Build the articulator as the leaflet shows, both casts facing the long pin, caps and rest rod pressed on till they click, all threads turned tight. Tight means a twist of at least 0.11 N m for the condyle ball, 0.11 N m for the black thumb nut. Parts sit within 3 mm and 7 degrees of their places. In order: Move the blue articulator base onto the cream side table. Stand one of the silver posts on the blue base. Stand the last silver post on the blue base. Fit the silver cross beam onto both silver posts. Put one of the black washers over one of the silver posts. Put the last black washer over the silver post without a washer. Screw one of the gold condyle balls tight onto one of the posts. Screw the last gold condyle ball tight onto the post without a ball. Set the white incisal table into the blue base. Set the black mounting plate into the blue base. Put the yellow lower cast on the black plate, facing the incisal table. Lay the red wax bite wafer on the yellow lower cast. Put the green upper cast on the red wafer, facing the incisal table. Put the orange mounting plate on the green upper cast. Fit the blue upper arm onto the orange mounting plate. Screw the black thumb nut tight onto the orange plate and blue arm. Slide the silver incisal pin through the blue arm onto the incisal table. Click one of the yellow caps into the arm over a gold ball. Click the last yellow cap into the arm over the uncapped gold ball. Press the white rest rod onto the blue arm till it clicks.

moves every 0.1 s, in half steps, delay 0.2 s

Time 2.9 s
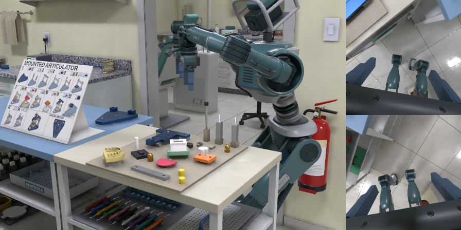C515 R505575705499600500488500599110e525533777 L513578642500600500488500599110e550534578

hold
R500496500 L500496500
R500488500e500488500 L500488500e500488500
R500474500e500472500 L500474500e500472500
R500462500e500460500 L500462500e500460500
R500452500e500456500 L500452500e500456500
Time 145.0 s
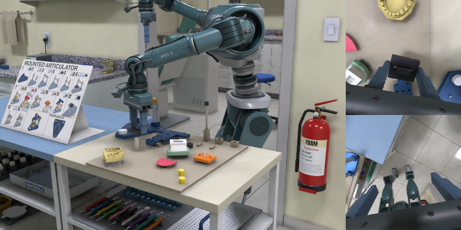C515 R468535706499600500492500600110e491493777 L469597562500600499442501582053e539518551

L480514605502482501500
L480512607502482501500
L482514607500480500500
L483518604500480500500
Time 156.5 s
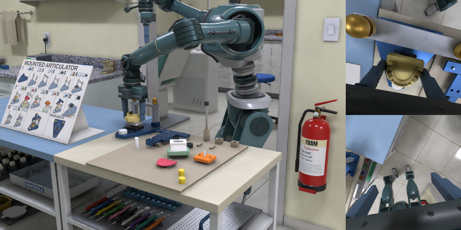C515 R468535706499600500492500600110e491493777 L460603614501600500582499442071e511520567

hold
hold
hold
L500500500500500500510
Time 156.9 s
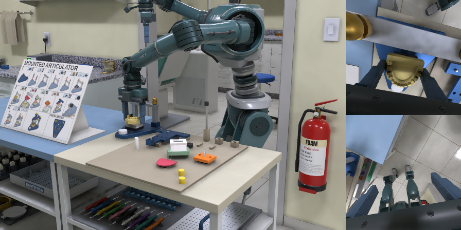C515 R468535706499600500492500600110e491493777 L460605614500600499582500442071e510521567

hold
hold
hold
hold
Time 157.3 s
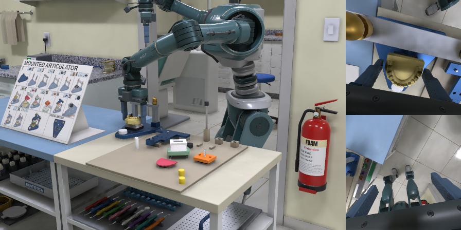C515 R468535706499600500492500600110e491493777 L460605614500600499582500442081e510520567

hold
L502478501
L501456496500498500500
L505446478500486500500
L510452455500474500500
L514472435500466500500
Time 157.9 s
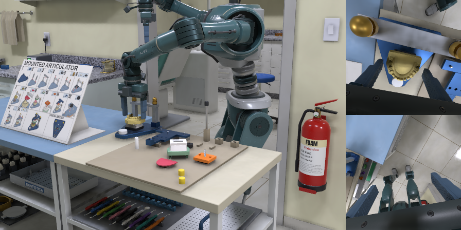C515 R468535706499600500492500600110e491493777 L460599614500600499583500444081e511519566

L513490424500464500480e545494470
L515504419500464500500e549498469
L515508419500464500500
L516512419500464500500
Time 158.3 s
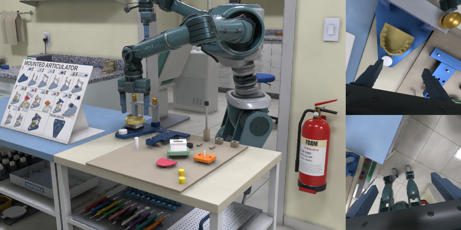C515 R468535706499600500492500600110e491493777 L463594600500600500594500466076e521516560

L516510419500464500500
L515510419498464499500
L515510419498464499500
L516510419500464500500
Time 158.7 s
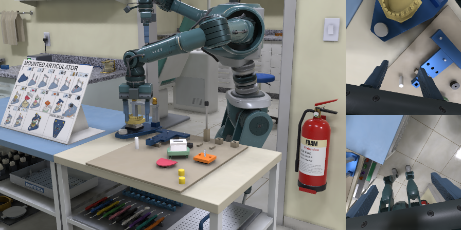C515 R468535706499600500492500600110e491492777 L466596582500600500600500492061e531518554

L516510419500464500500
L515510419500464500500
L515510419500464500500
L516510421500464500500
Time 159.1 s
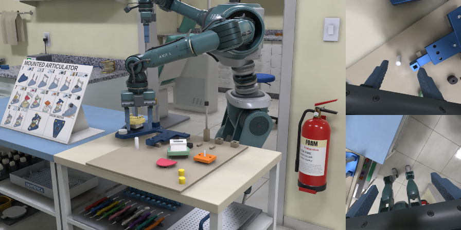C515 R468535706499600500492500600110e491492777 L470598565500600499598500519061e539520551

Re502500501 L516510421500464500500e516498496
L516510419498464499500
L518508420498464499500
L531510426500464500500
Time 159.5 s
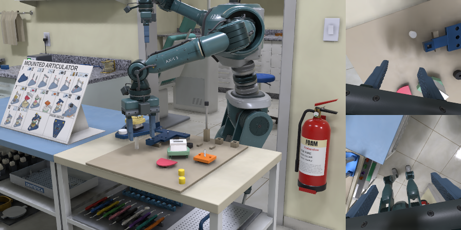C515 R468535706499600500492500600110e491492777 L473601547500600500589500545061e544521550

L544508432500464500500
L559504445500464500500
L565506457498464499500
L556516469498470499500
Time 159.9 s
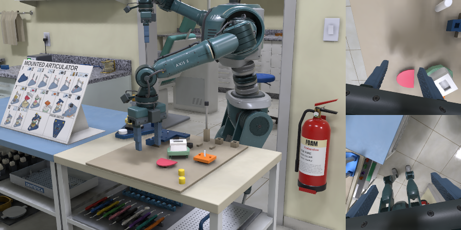C515 R468535706499600500492500600110e491492777 L481602532501600500574500567061e548522549

L539524481500476500500
L521518492500486500500
L507506498
hold
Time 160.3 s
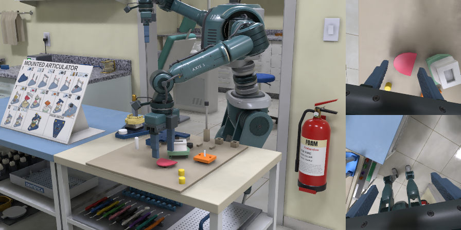C515 R468535706499600500492500600110e491492777 L492606526501600499559500581061e558523548

hold
L498516499
L498532499501500498500
L500534500
L500526500
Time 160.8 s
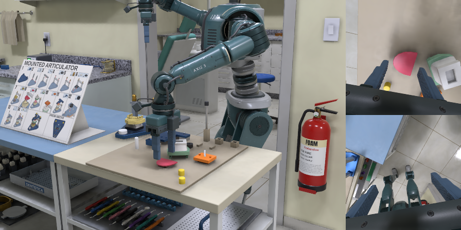C515 R468535706499600500492500600110e491492777 L492607526501600499558501581061e558523548

hold
L500504500
L500500500
L500500500500500500497
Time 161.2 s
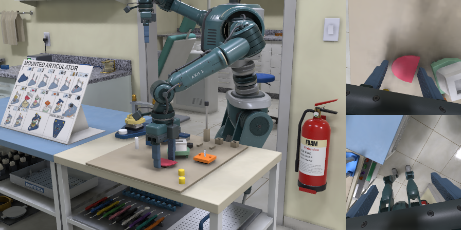C515 R468535706499600500492500600110e491492777 L492613526502600499558500581061e555524548

hold
L500500500500500500497
hold
L500500500500500500497
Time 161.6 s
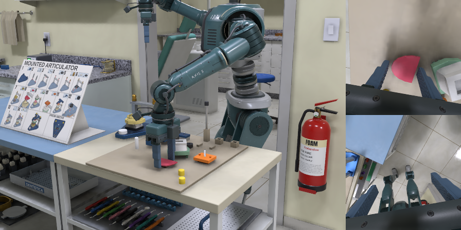C515 R468535706499600500492500600110e491492777 L492613526502600499558500581058e555524548

hold
L500500500500500500497
hold
L500500500500500500497
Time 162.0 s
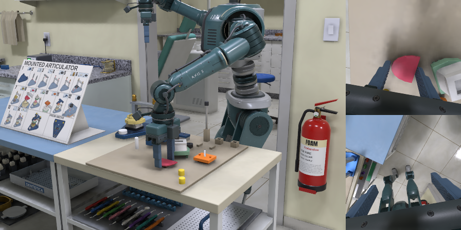C515 R468535706499600500492500600110e491492777 L492613526502600499558500581052e555524548

hold
L500500500500500500497
L500500500500500500497
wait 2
L500476500500500500497
L499450504
L494426521
L485418541500498500500
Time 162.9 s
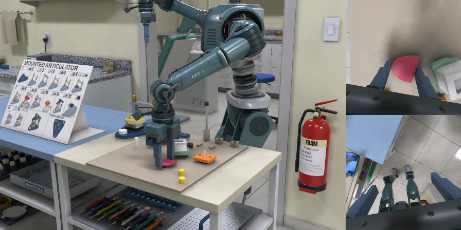C515 R468535706499600500492500600110e491492777 L492611526502600499558500581049e556524548

L475434568
L466462590
L463484601
Re500500500 L462496603500498500500e461490503
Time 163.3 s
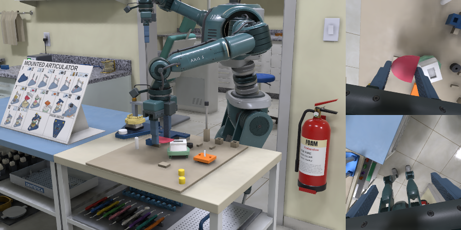C515 R468535706499600500492500600110e491492777 L489596534501600499557500582049e560522547

L462500603e453488504
L459498605e448488507
L464500604e440490511
L462500603e433490515
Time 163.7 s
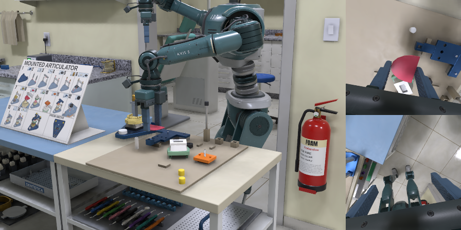C515 R468535706499600500492500600110e491492777 L480593556501600498557501582049e552520548

L461498605502498501500e431490519
L461500605e425490525
L462498603
L462498603
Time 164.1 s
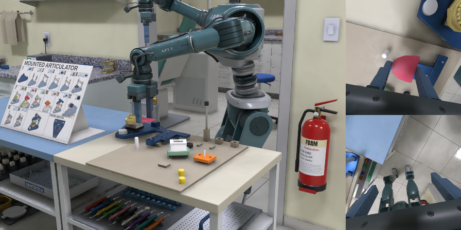C515 R468535706499600500492500600110e491492777 L472593579501600499556501583049e539518551

L462502603500498500500
L463506600
L470514579e439500542
L482522551e459500531
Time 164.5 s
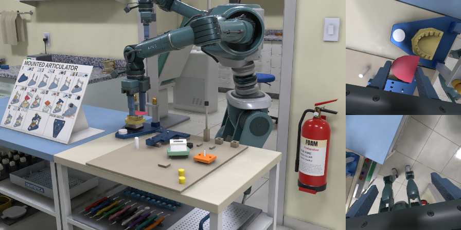C515 R468535706499600500492500600110e491493777 L464593601501600499555501583049e522517559

L490516524
L498506508
hold
hold
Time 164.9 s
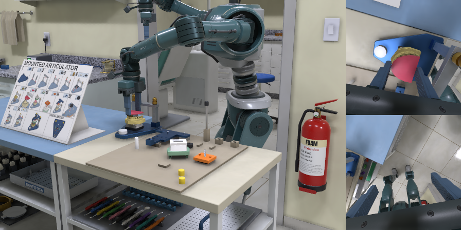C515 R468536706499600500492500600110e491493777 L459597613501600499555501584049e512517566

hold
L498500499
L498502499
L500506500499498502500
L501510498
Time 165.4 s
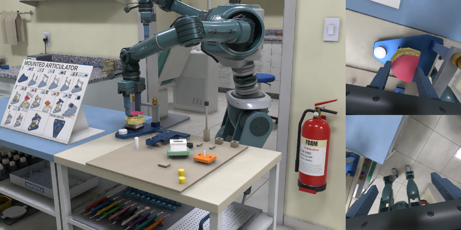C515 R468535706499600500492500600110e491493777 L459597613500600499555501584049e512517566

L501512498499500502500
L500510500
hold
hold
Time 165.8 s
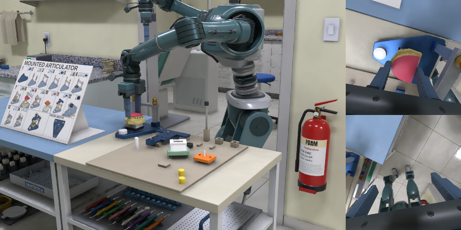C515 R468535706499600500492500600110e491493777 L459599613499600499555502584049e512518566

L500502500500500500510
hold
hold
hold
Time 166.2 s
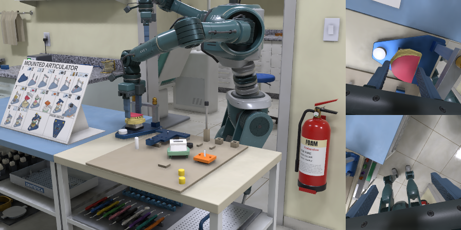C515 R468535706499600500492500600110e491493777 L459599613499600499555502584059e512518566

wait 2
L505478491500506500500
L515460477500514500500
L532462449500524500500
L549478421500532500525
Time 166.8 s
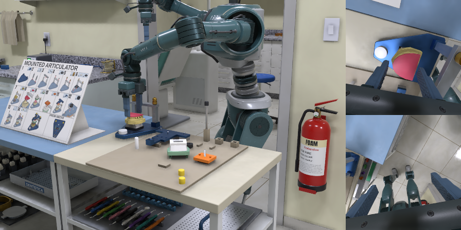C515 R468535706499600500492500600110e491493777 L460596612499600499557502582059e513518565

L558494405500538500500
L561502404501538498500e598504453
L561506404501538498500e597504463
L559506403501538498500
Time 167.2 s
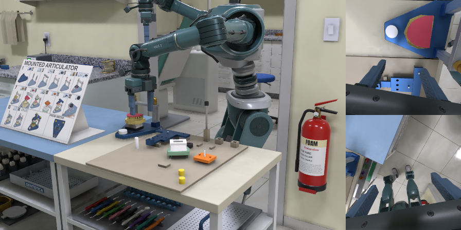C515 R468535706499600500492500600110e491493777 L471592595499600499575502566076e528517555

L559506403501538498500
L559506403498538499500
L559506403498538499500
L561508404498538499500
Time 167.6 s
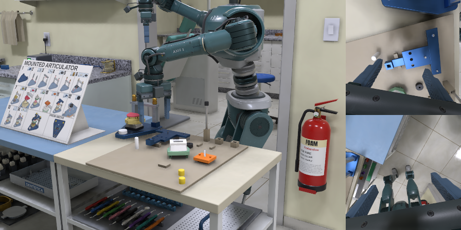C515 R468535706499600500492500600110e491493777 L484594574500600500590500543084e549520549

L560510406498538499500
L557512409498538499500
L546520426499532498500
L530526451499524498500
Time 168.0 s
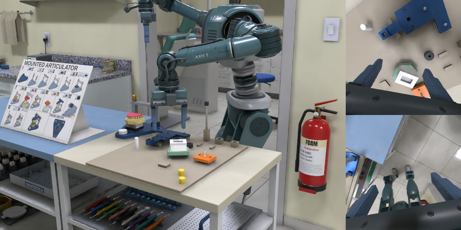C515 R468535706499600500492500600110e491493777 L496595554500600500599500516084e568524548

L513518477
L504506493
L501500498500500500500
hold
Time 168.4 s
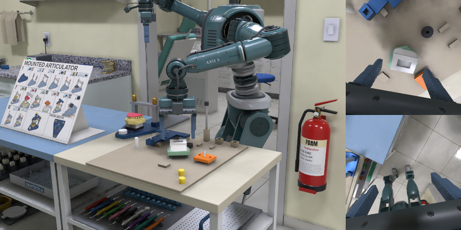C515 R468535706499600500492500600110e491493777 L502599545501600499600499502084e574526548

hold
L499516502
L499532502
L500544500499500502500
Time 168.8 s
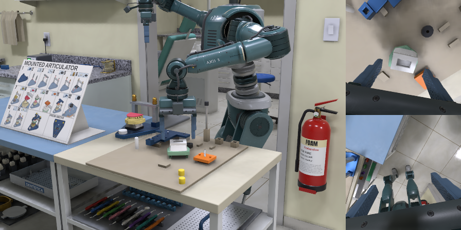C515 R468535706499600500492500600110e491493777 L502599545501600499600499502084e574526549

L498546499
L500536500
L500524500
L500512500
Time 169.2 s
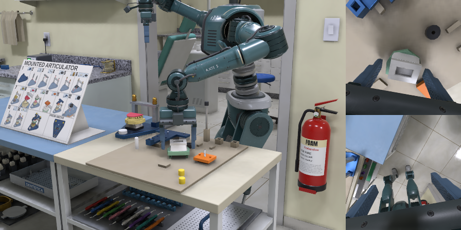C515 R468535706499600500492500600110e491493777 L502609545500600499600500501084e572525548

hold
hold
L500500500500500500460
L500500500500500500460
L500500500500500500460
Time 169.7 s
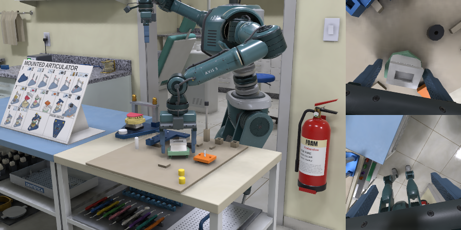C515 R468535706499600500492500600110e491493777 L502611545500600499600500501084e571525548

L500500500500500500460
L500500500500500500490
L500500500500500500490
L500500500500500500490
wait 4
L499482502500492500500
L499466504500482500500
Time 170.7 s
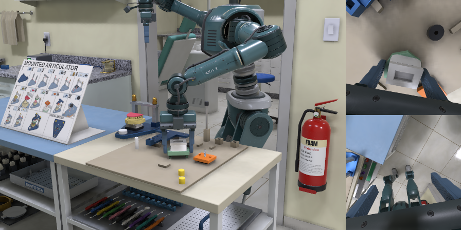C515 R468535706499600500492500600110e491493777 L502611545500600499600500501071e571525548

L493458508500472500500
L489458515500466500500
L487462523500464500500
L485468529500464500500
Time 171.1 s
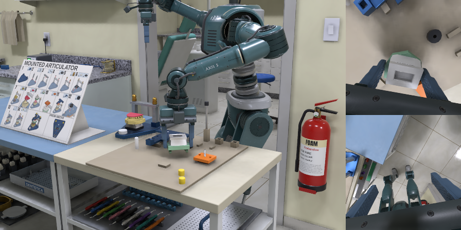C515 R468535706499600500492500600110e491493777 L502605546500600499599500514071e572525548

L482476532502464499500
L479480535502462499500
L476484539500462500500
L478488539500464500500
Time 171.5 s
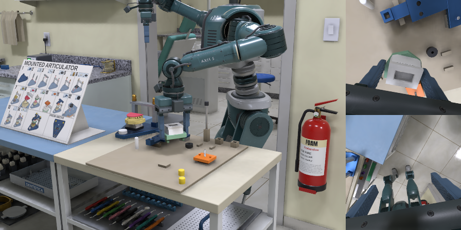C515 R468535706499600500492500600110e491493777 L498599551501600499592500540071e571525548

L478492539500464500500
L478492539502464501500
L478494539502464501500e469490499
L478494539500462500500e466488500
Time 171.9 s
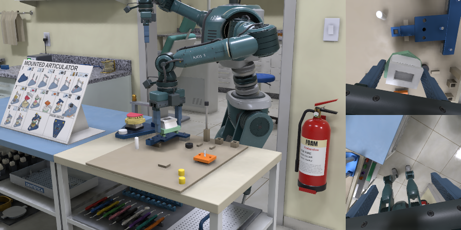C515 R468535706499600500492500600110e491493777 L493596560501600499577500563071e565524548

L478494539500462500500e464490501
L478494539500464500500e466494502
Re502500501 L476492537500464500500e466490502
L476492537500464500500
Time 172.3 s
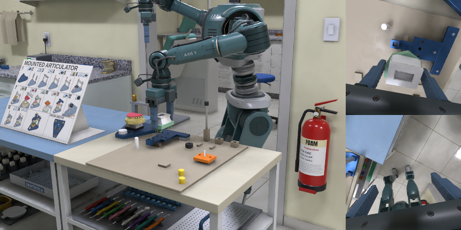C515 R468535706499600500492500600110e491492777 L488595568500600500557500582071e558522548

L476492539502462501500
L479494540502462501500
L478494539500464500500
L476494539500464500500
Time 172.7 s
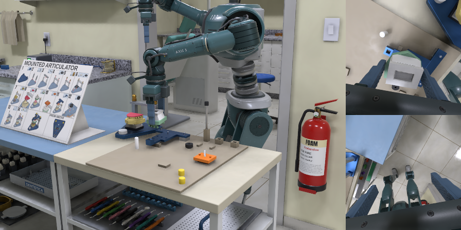C515 R468535706499600500492500600110e491492777 L483594576500600500533500595071e550520548

L476492539500464500500
L478492539500462500500
L478494539500462500500
L478494539500464500500
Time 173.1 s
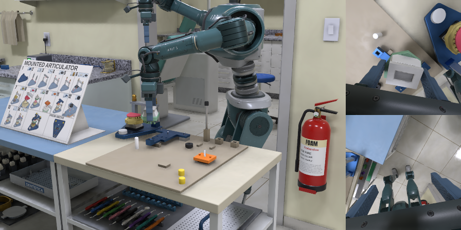C515 R468535706499600500492500600110e491492777 L478593584500600500506500600071e542518550

L478494539500464500500
L478492539500462500500e462488515
L476492539502462501500e464486516
L476492539500464500500
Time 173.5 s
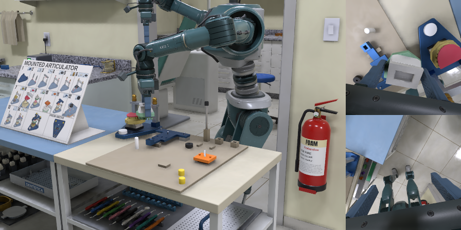C515 R468535706499600500492500600110e491492777 L473591593500600500479501598071e534517553

L478494537500464500500
L478494539500464500500
L478494539500462500500
L478494539500462500500
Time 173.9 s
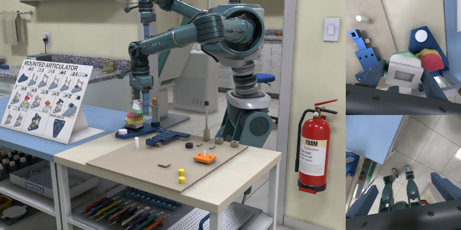C515 R468535706499600500492500600110e491492777 L468590601500600500453500588071e526515557

L478496539500464500500
L478502537500464500500
L479510533500466500500
L484516526500470500500e475500520
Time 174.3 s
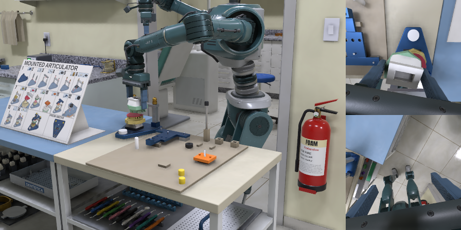C515 R468535706499600500492500600110e491492777 L463589610500600500430501572071e518515562

L491510514499480502500e486496512
L496502505
hold
hold
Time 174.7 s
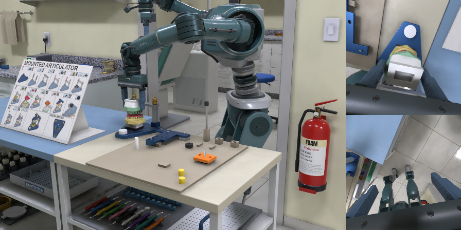C515 R468536706499600500492500600110e491492777 L460592615500600499416501555071e512515566

L502504499
L502508499
L502510501
L500510500
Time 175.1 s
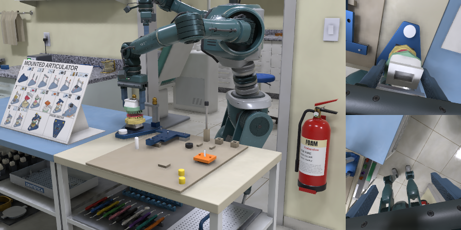C515 R468535706499600500492500600110e491492777 L460592615500600499416500555071e512515566

L500506500
hold
hold
L500502500500500500510
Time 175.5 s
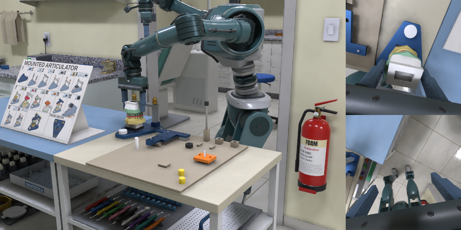C515 R468535706499600500492500600110e491492777 L460594615500600499416500555071e512516566

hold
hold
hold
hold
hold
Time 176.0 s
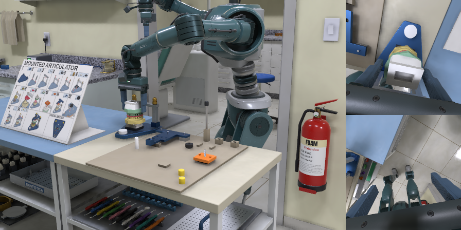C515 R468535706499600500492500600110e491492777 L460594615500600499416500555081e512516566

L500476500
L503450497
L517434480
L533436460
L549462436501502498500
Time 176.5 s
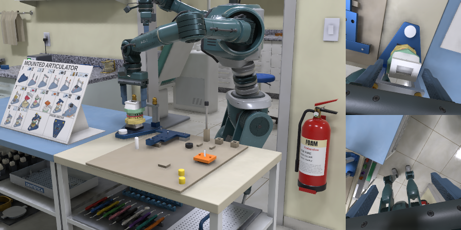C515 R468535706499600500492500600110e491492777 L461588615500600499416500555081e513514565

L561492418501502498485e587506449
L567512412e596512452
L567516412
L566516414
